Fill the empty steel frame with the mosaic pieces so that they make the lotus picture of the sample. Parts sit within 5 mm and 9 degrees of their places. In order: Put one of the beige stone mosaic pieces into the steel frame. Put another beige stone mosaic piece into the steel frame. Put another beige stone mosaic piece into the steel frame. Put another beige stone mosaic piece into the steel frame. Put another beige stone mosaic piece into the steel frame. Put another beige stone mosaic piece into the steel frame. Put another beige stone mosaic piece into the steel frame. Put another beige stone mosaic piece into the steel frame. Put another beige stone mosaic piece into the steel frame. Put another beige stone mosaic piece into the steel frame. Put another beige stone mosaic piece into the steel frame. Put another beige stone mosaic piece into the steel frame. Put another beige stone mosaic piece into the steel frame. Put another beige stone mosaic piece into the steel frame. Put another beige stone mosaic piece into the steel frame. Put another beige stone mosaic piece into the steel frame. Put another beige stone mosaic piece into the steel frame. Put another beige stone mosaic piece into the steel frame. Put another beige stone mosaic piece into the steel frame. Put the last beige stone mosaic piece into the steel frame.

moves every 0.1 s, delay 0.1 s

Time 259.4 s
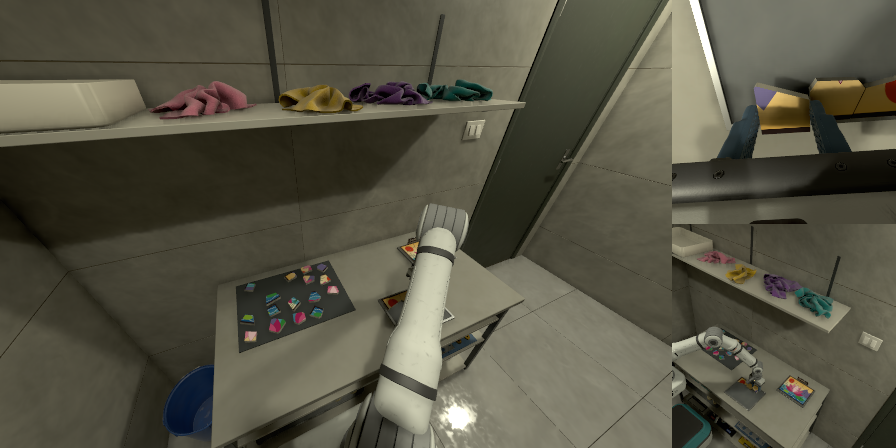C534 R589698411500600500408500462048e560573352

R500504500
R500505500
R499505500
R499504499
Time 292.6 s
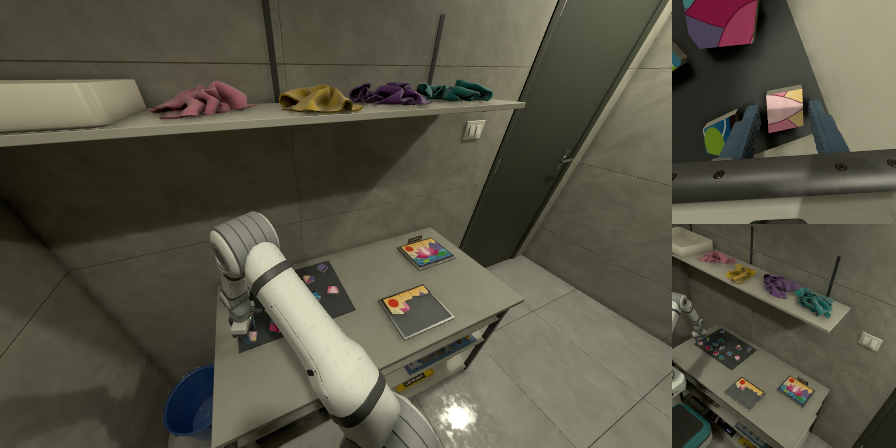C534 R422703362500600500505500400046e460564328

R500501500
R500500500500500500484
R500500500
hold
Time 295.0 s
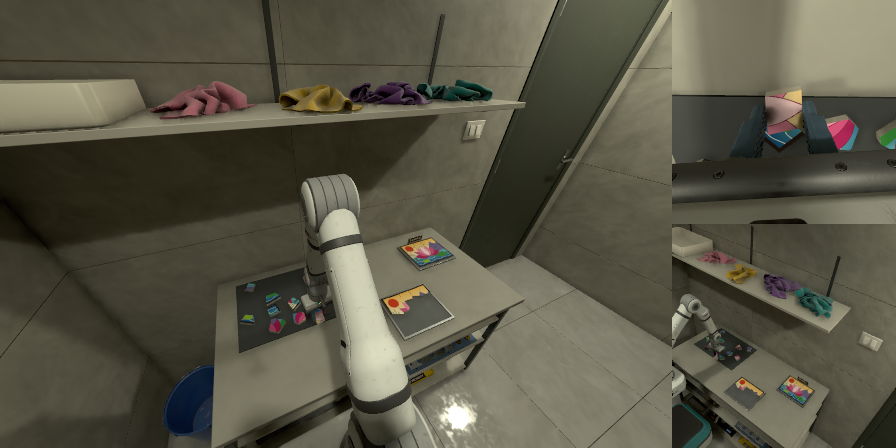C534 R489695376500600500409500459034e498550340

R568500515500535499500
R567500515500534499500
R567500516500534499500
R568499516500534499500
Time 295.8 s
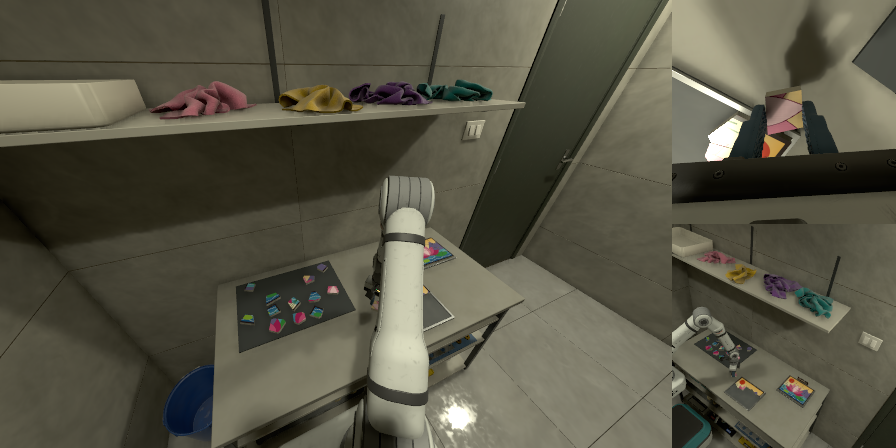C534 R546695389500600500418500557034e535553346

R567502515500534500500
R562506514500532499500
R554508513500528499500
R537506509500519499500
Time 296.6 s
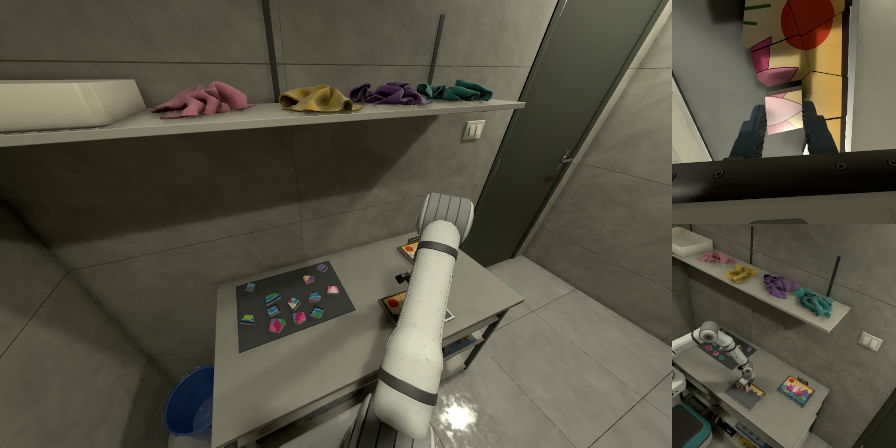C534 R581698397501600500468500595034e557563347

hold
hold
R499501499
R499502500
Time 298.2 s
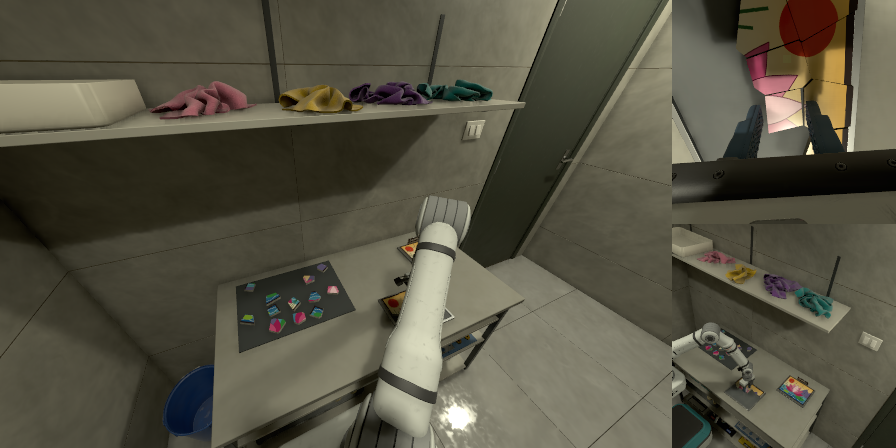C534 R580702397500600500466500594041e558566349

hold
R500497500
R498493501
R489487504500496500500
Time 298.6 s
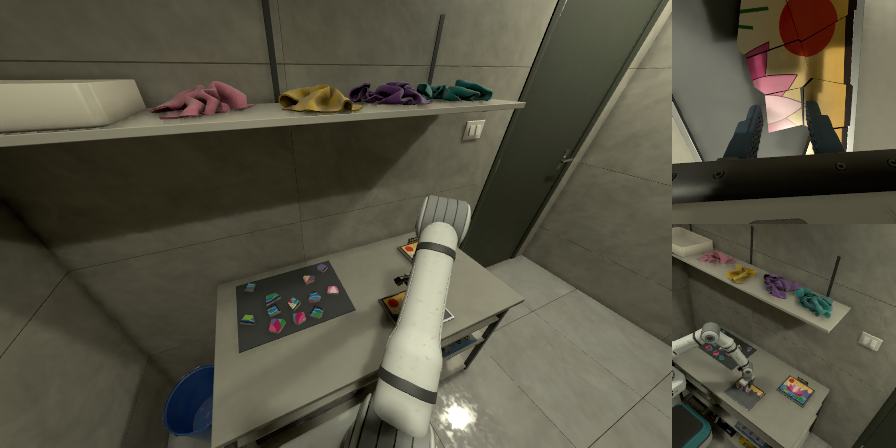C534 R580701397500600500466500594041e557566349

R476483507500491500500
R459485512500486500500
R447491516500482500524
R440496518500479500500
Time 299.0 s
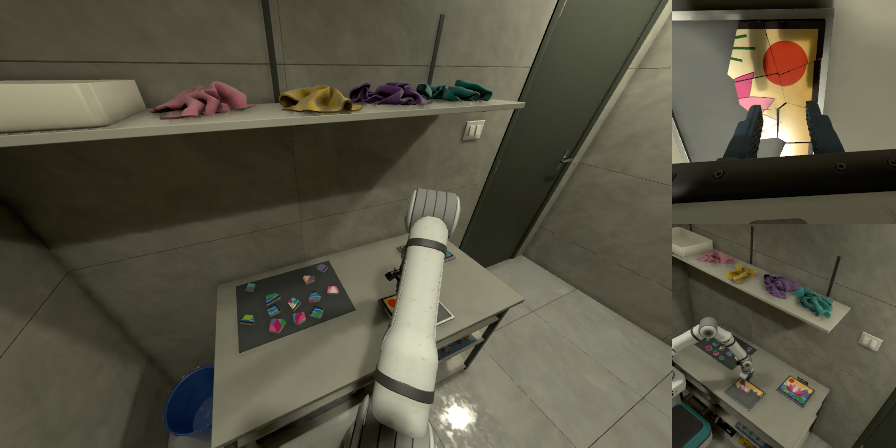C534 R567695401500600500452500588041e550561349

R438498519500478500500
R438499519500478500500
R438500519500479501500
R438500519500479501500
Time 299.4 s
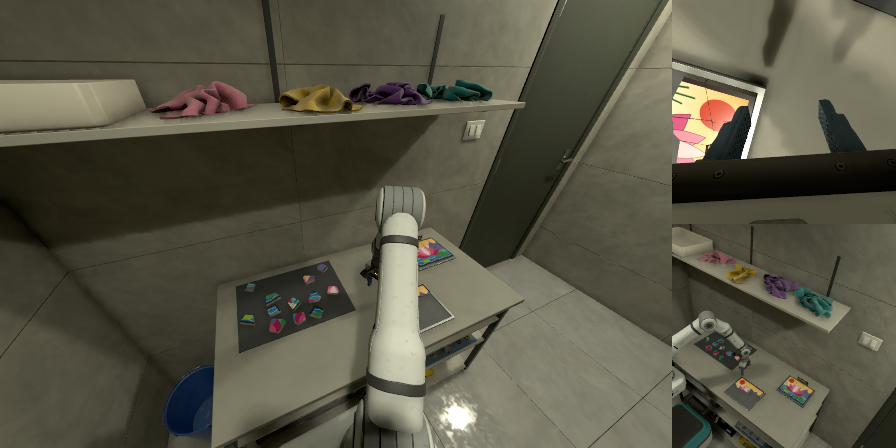C534 R541695409501600500427501568065e535561352

R438500519500478501500
R438500519500478500500
R438500519500479500500
R438500519500479501500
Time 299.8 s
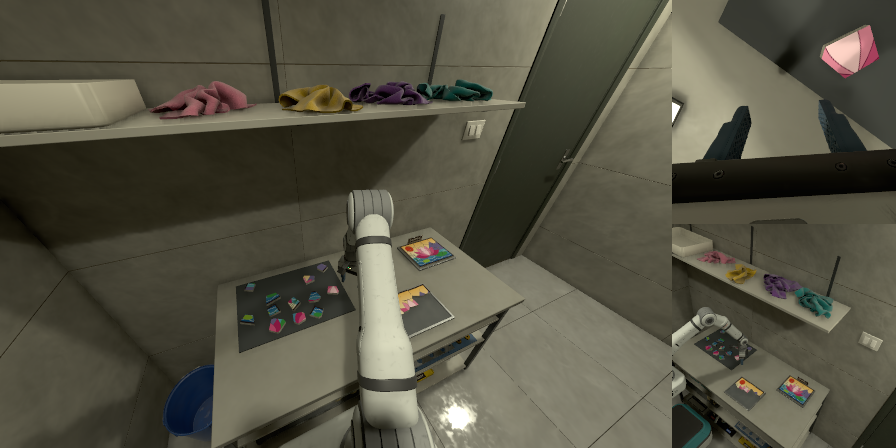C534 R515695417501600500409501542065e519564356

R439500518500478501500
R439499518500478501500
R439499519500479501500
R443500518500480500500
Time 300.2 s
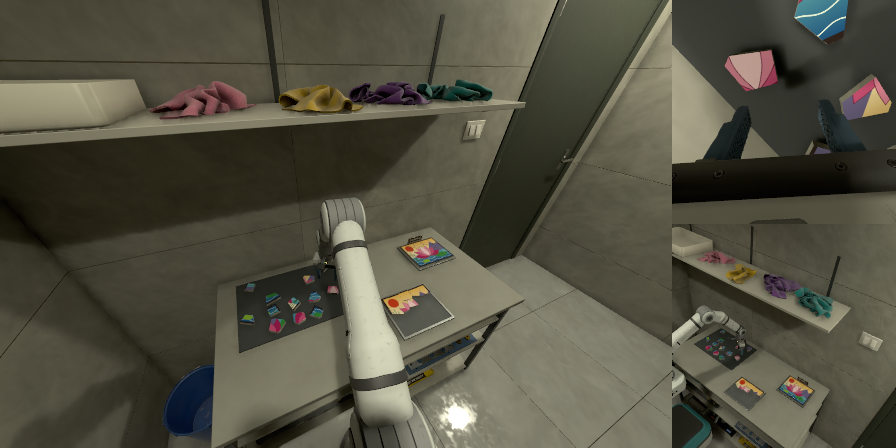C534 R488695425500600499401500510065e505571358

R450501515501482500500
R465501510501488501500
R482500505500494501500
R494500502
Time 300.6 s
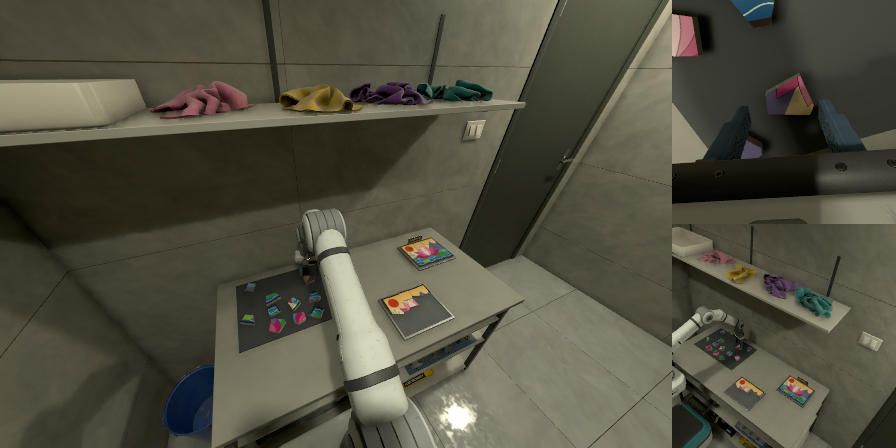C534 R470695431500600500401500488065e494580360

hold
R500499500
hold
hold
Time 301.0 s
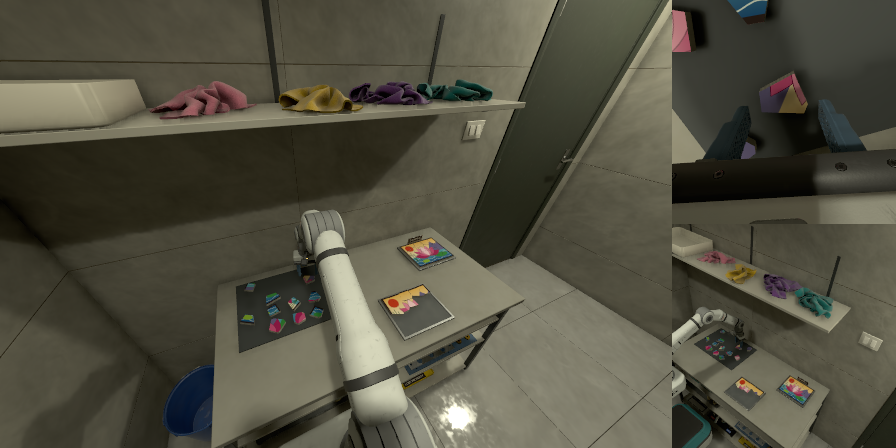C534 R469695431500600500401500487065e493581360

R500500500
R500502500
R500506500500502500500
R500511501
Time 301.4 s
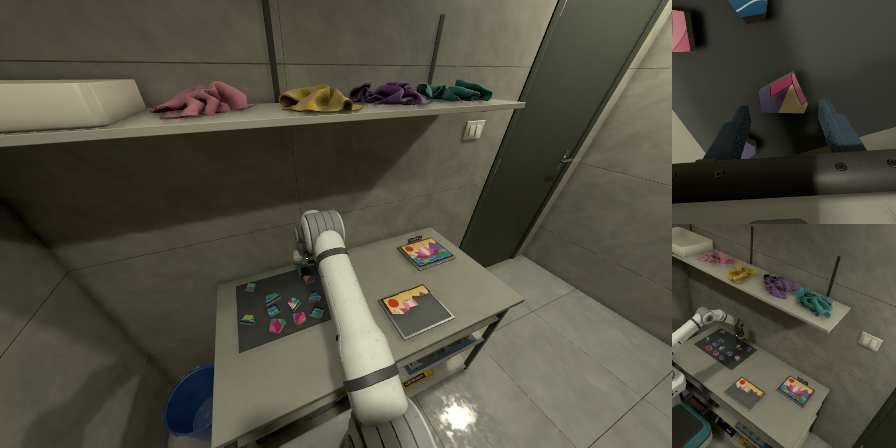C534 R469696432500600500401500488065e493581360

R500515501500502500500
R500515500500502500500
R500512500
R500508500
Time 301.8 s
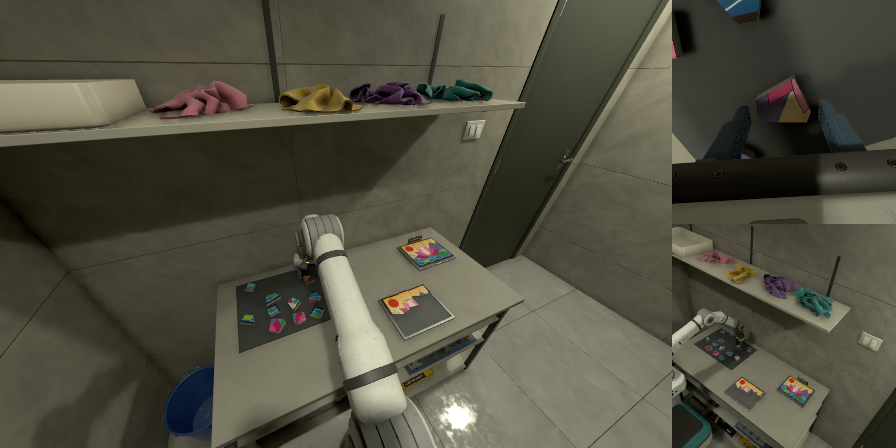C534 R469702432500600500400500491065e492585361

R500504500
hold
hold
R500500500500500500484
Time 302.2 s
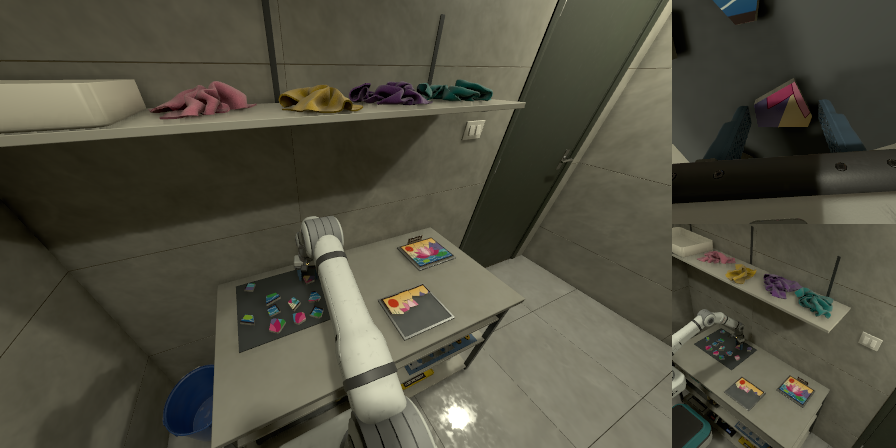C534 R469703432500600500400500491065e492587362

hold
hold
hold
hold
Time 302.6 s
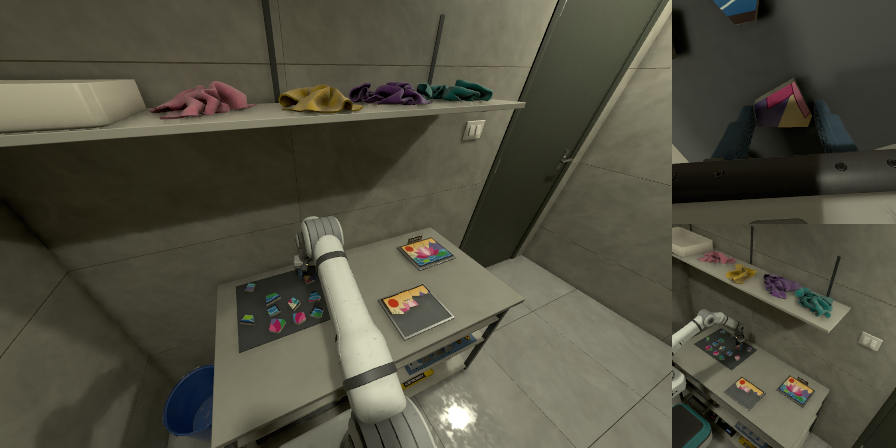C534 R469703432500600500400500491053e492587362

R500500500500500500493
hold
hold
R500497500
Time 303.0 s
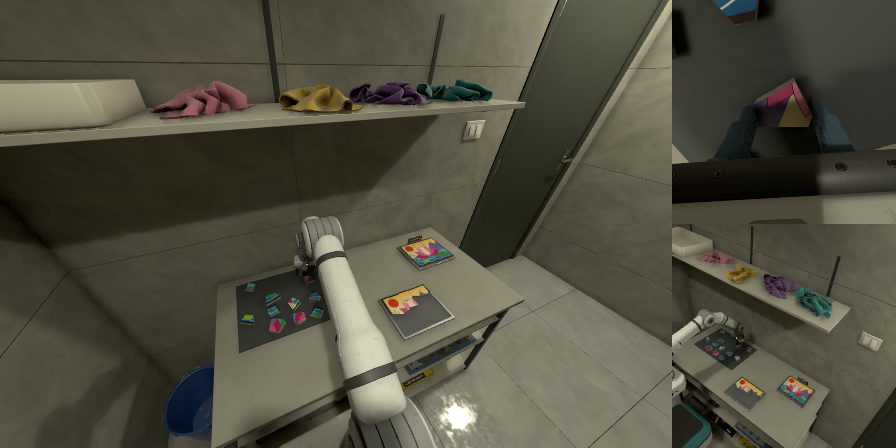C534 R469703432500600500400500491053e492587362

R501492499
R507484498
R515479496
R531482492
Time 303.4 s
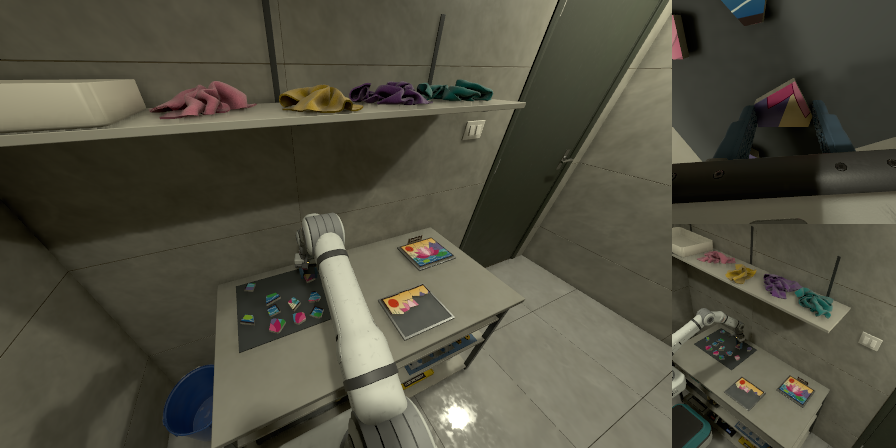C534 R471699431500600500400500491053e493584361

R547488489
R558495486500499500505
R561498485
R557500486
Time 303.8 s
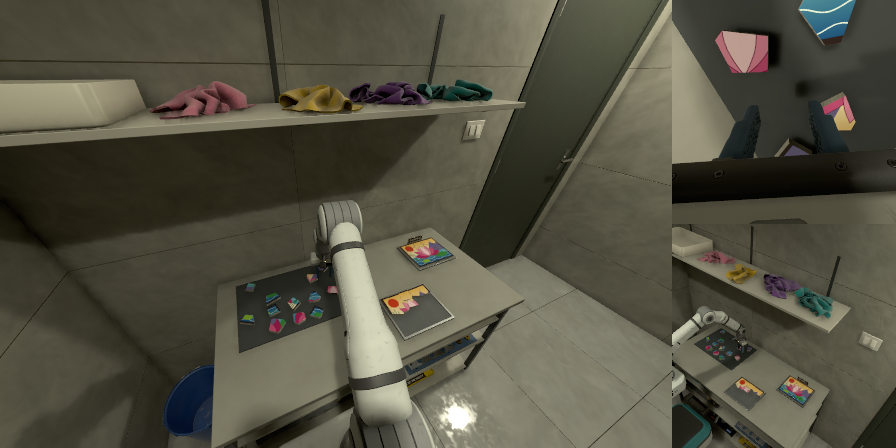C534 R491695426499600500400499490049e503573359

R534500492
hold
hold
R495500502500500500516
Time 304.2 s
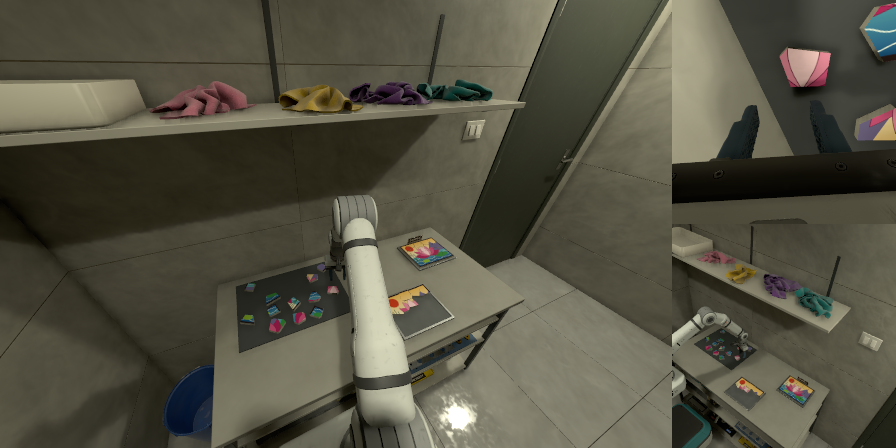C534 R503695423500600500401500490049e511569358

R487499504
R468500510
R450500516
R442501519
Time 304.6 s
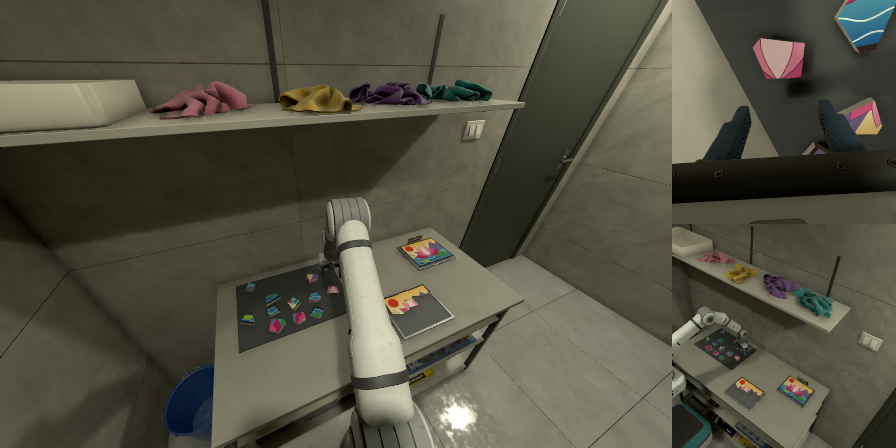C534 R494695427499600500400499490065e507571359

R444501518
R461500513500500500500
R478500507
R492499503
